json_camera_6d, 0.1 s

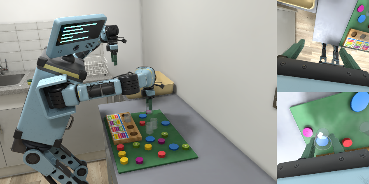R 68 90 1549, 4 93 35, 25 33 -91, 42. L -164 -206 1672, 4 94 35, 25 33 -91, 100. Base. Camera 717, -4 -93 -35
{"right": {"position": [0.068, 0.090, 1.549], "rotation": [0.968, -0.125, 0.217, 0.247, 0.333, -0.910], "gripper": 0.042}, "left": {"position": [-0.164, -0.206, 1.672], "rotation": [0.968, -0.123, 0.217, 0.247, 0.332, -0.911], "gripper": 0.100}, "base": [0.000, 0.000, 0.000]}

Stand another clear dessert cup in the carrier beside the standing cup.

{"right": {"position": [0.018, 0.087, 1.542], "rotation": [0.969, -0.118, 0.219, 0.246, 0.335, -0.910], "gripper": 0.038}, "left": {"position": [-0.164, -0.206, 1.672], "rotation": [0.968, -0.124, 0.217, 0.247, 0.332, -0.910], "gripper": 0.100}, "base": [0.000, 0.000, 0.000]}
